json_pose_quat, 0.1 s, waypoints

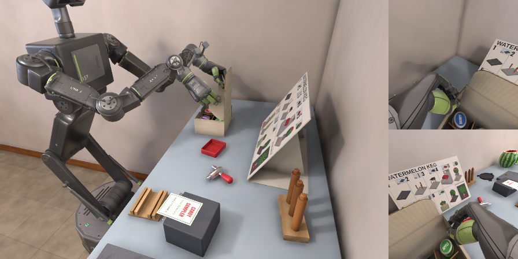R 663 49 174, 47 48 -74, 64 -77 -9, 1, tips 18 39 124, 24 58 127, 5 53 124, -10 43 56, -22 42 51. L 659 219 175, 49 -45 -75, -60 -79 9, 0, tips 17 -38 125, 24 -56 127, 6 -51 124, -10 -43 56, -22 -42 51. Base. Camera 896 -824 571, -31 80 -51, 94 33 -5
{"right": {"position": [0.663, 0.049, 0.174], "rotation": [0.160, -0.884, -0.302, -0.319], "gripper": 0.001, "thumb": [0.018, 0.039, 0.124], "index": [0.024, 0.058, 0.127], "middle": [0.005, 0.053, 0.124], "ring": [-0.010, 0.043, 0.056], "little": [-0.022, 0.042, 0.051]}, "left": {"position": [0.659, 0.219, 0.175], "rotation": [0.152, 0.890, -0.284, 0.322], "gripper": 0.000, "thumb": [0.017, -0.038, 0.125], "index": [0.024, -0.056, 0.127], "middle": [0.006, -0.051, 0.124], "ring": [-0.010, -0.043, 0.056], "little": [-0.022, -0.042, 0.051]}, "base": [0.000, 0.000, 0.000]}

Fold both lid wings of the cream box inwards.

{"right": {"position": [0.659, 0.066, 0.172], "rotation": [0.187, -0.891, -0.267, -0.316], "thumb": [0.018, 0.050, 0.120], "index": [0.022, 0.046, 0.122], "middle": [0.005, 0.050, 0.122], "ring": [-0.010, 0.042, 0.057], "little": [-0.021, 0.041, 0.052]}, "left": {"position": [0.659, 0.203, 0.174], "rotation": [0.176, 0.896, -0.251, 0.321], "thumb": [0.018, -0.054, 0.119], "index": [0.021, -0.042, 0.122], "middle": [0.005, -0.048, 0.122], "ring": [-0.010, -0.043, 0.055], "little": [-0.021, -0.042, 0.051]}, "base": [0.001, 0.000, -0.001]}
